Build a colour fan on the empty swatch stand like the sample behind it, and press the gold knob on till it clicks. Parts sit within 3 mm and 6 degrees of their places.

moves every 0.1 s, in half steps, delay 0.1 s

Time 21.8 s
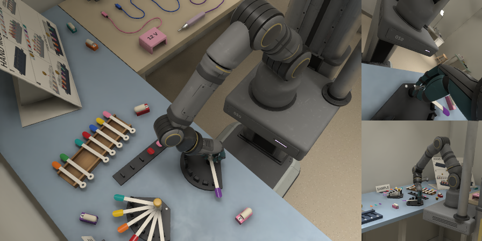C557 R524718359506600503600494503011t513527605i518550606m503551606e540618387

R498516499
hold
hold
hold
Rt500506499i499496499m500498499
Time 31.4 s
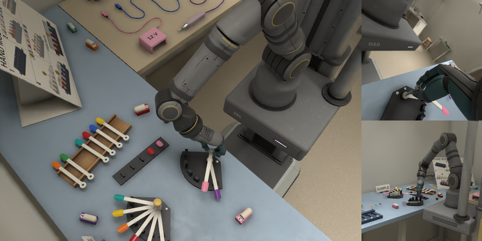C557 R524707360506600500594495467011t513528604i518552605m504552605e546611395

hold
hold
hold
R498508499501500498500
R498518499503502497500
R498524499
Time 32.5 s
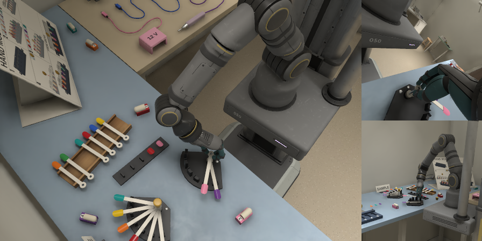C557 R524712360507600502594494466011t513528604i518552605m504552605e544613393

hold
hold
R498510499
R498518499501500498500
R498528499
R499532502e485514482
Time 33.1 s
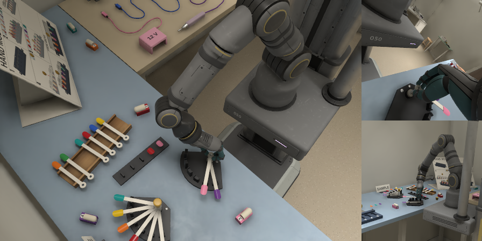C557 R524714359507600502594494466011t513528604i518552605m504552605e543614393

R499534502
R499530502
R500522500
hold
hold
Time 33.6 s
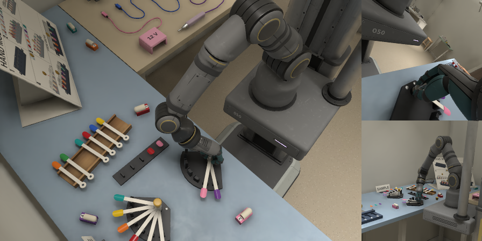C557 R524719360508600502594493466011t513528604i518552605m504552605e540616390

hold
Rt500504499i500497499m500498499
Rt500501500i500499500m500499500
Rt500499500i500501500m500501500
Ri500502500m500502500
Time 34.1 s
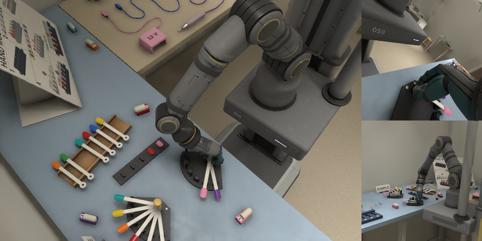C557 R524720360508600502594493466012t513527605i518552605m503552605e540617390

R497500501t500499500i500502500m500503500
Rt500498500i500503500m500503500
Rt500494500i500505500m500506500
Ri500504500m500506501
Rm500504501
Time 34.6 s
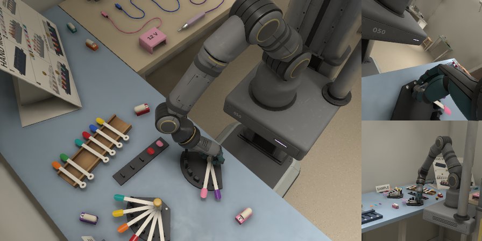C557 R523720360508600502594493466022t513523605i518557605m503557605e540617390

Rm500501500
Rm500499500
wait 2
R500486500t500501500i500498500m500498500
R500472500t500505499i500497499
R500452500t500503500i500498500m500498500
R498440499500502500500t500503500i500499500
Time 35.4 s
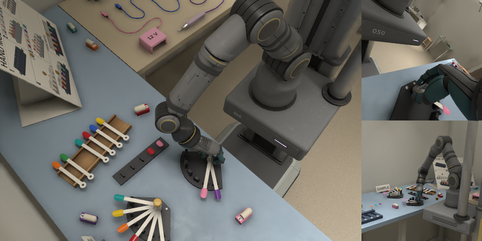C557 R523718360508600502594493466023t513522605i518557605m503557605e540616390

R485432501500510500500t500506498i500497499m500498499
R468434501500522500500t500501500i500499500m500499500
R439444504500544500500t500503500i500498500m500498500
R416454504498564499500t500503500i500498500m500498500
R396466505497578501500t500497500i500500501m500499500
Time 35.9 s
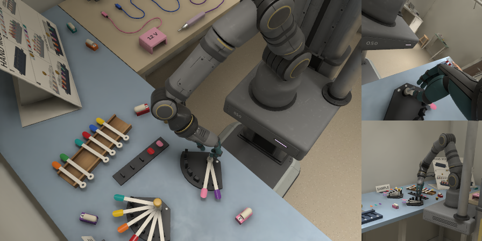C557 R520706360508600501590494457016t513526604i518555605m503555605e545612395

R387478507497586501500
R385494508499586502500i500501500m500501500
R385508506499588502500
R385518506499588502500
R385522506499588504500
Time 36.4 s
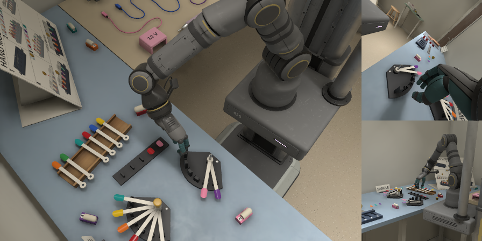C557 R499702361506600497554494416018t513524604i518554605m503555605e541613398

R385524506501588504500
R385524508501588504500
R387526507501588503500
R387526507501586503500
R388526505501586503500
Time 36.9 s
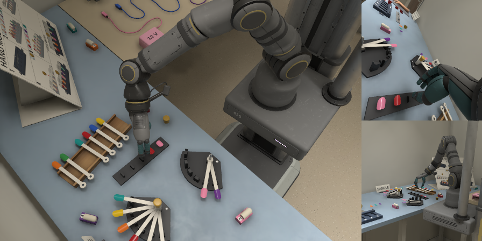C557 R476707362502600494497494400019t513524604i518554605m503555605e536616398

R388526505501586503500
R397522504501580504500
R410520502501570503500e485526471
R432516501501552503500
R453510500501536503500
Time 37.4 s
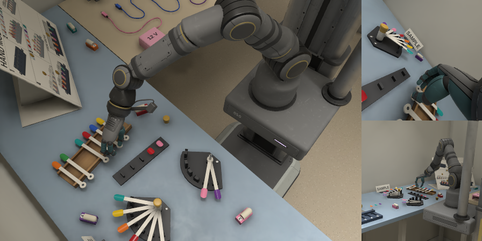C557 R455712363498600495445495417019t513524604i518554605m503555605e531621395

R475506499501520503500
R488502498501510503500
hold
hold
R500500500
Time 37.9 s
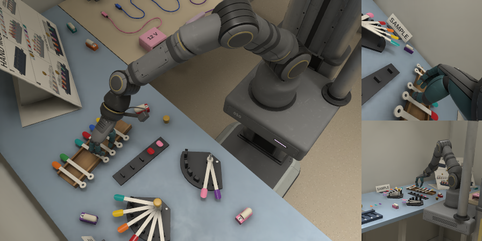C557 R449713363496600496432494427019t513524604i518554605m503555605e530623392

hold
R504504501
R508510503
R513518505
R519526507
R521530507
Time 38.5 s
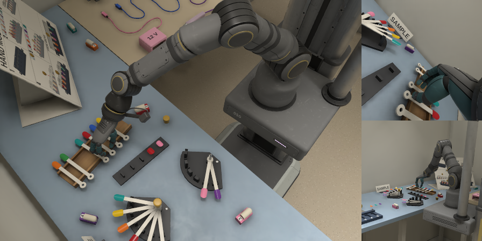C557 R450714363496600496432494427019t513524604i518554605m503555605e530623393

R516532508
R509528505
R504524501
R502516501
R500510500
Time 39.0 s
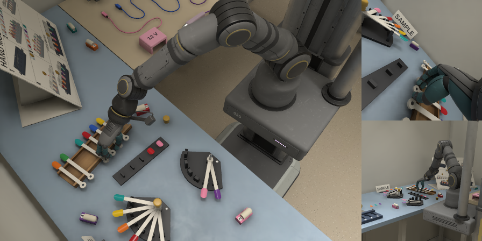C557 R452720364496600496432494427019t513524604i518554605m503555605e529624394

hold
hold
hold
hold
Rt500504500i500496500m500495500
hold
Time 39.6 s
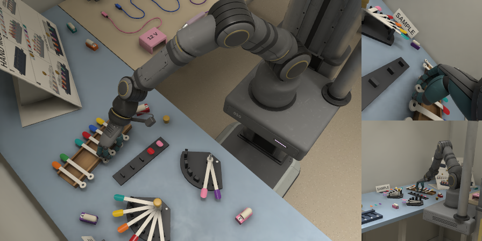C557 R452721364496600496432494427019t513524604i518554605m503555605e528624394

Ri500496500m500495500
Rt500499500i500495500
Rt500503499i500498499m500499499
Rt501507498i500498499m500499499
R500494500t501508498
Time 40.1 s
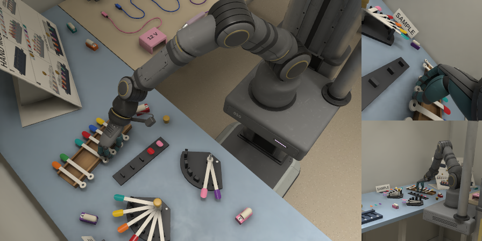C557 R452721364496600496432494427013t512525604i518550605m503550605e528624394

R500482500i499497499m500498499
R503464499500498500500
R504448499500496500500t500505499
R524440498500484500500
R556444497501464498500
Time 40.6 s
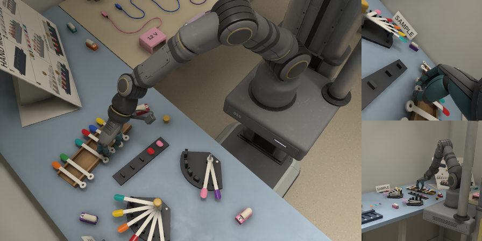C557 R453717364496600496432494427012t513527604i517551605m503551605e530622394

R589450494501442498500
R613456493501428498500
R626460492499418497500
R630464491499416497500
R632472492499414496500
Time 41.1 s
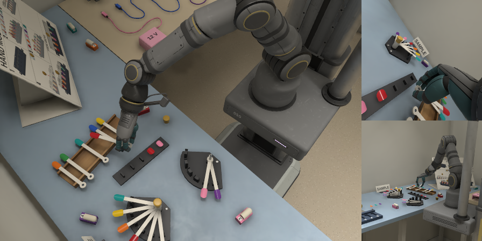C557 R469707363498600495462495408012t513527604i517551605m503551605e539615398

R632480492501412496500
R635488491501412496500
R635498491501412498500
R633508490499412496500
R633514490499414496500
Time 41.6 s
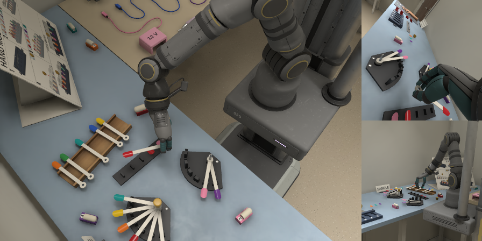C557 R495703362501600496519495402012t513527604i517551605m503551605e546610401

R624516491501418496500
R613514493501426498500
R591512494501440498500
R565508496501456498500
R542506496501472498500
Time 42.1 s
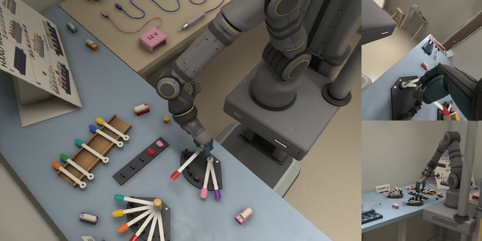C557 R518706360505600498566495425012t513527604i517551605m503551605e550608400

hold
hold
hold
hold
hold
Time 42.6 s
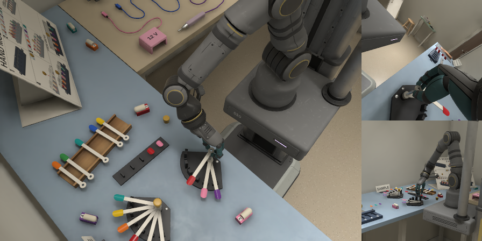C557 R524707360506600499575495434012t513527604i517551605m503551605e551608400

R500508500
R500518500500502500500
R503524499
R501524498498504499500
R500522500t499505499
R500518500
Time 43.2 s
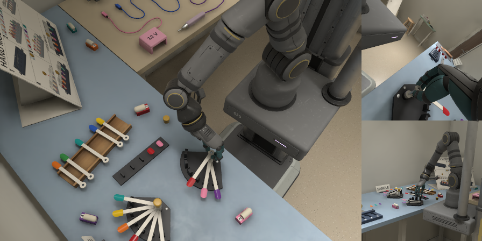C557 R524710359506600498574495433012t513527604i517551605m503551605e550609399

R500512500500500500500
hold
hold
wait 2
R498506499500502500500
R499514502500504500500
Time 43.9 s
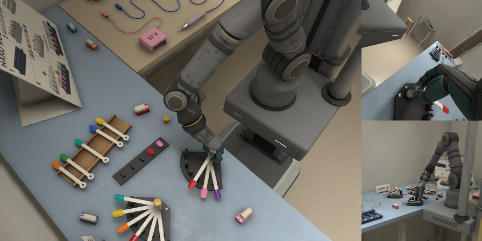C557 R524712359506600498574494433012t512526604i517550605m503551605e548610398

R499522502500506500500
R499528502
R498528499
R498526499
hold
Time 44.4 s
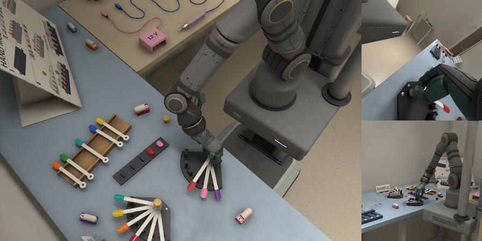C557 R524716360506600498572494431012t512527604i517550605m503551605e546611397

hold
R500502500t501506498i500497499m500498500
hold
hold
Rt501505499
